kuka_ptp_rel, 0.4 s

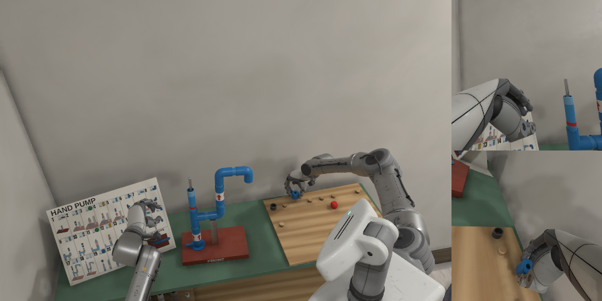R joints 69 63 -98 61 122 -22 -20, 752 -519 46, 0 0 -100, 96 28 0, 25, tips 15 30 134, 26 70 135, 7 72 135, -11 44 66. L joints 48 47 -43 96 48 -20 50, 795 119 302, 33 -69 -65, -81 15 -57, 22, tips 15 -32 134, 25 -70 136, 6 -69 135, -11 -44 71. Torso joints 720. Base. Camera -209 504 1300, 67 -46 -58, -60 -80 -6

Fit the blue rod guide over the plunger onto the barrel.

R: PTP_REL {A1 8.63, A2 4.28, A3 -4.84, A4 9.46, A5 -2.75, A6 -1.50, A7 4.95}
R: GRIP(10.0)
R: SET_thumb({thumb_x 1.0, thumb_y 2.2, thumb_z -0.1})
R: SET_ring({ring_x 0.0, ring_y 1.0, ring_z -2.7})
L: PTP_REL {A1 0.01, A2 0.01, A3 -0.13, A4 -0.09, A5 -0.05, A6 0.15, A7 0.06}
L: GRIP(21.6)
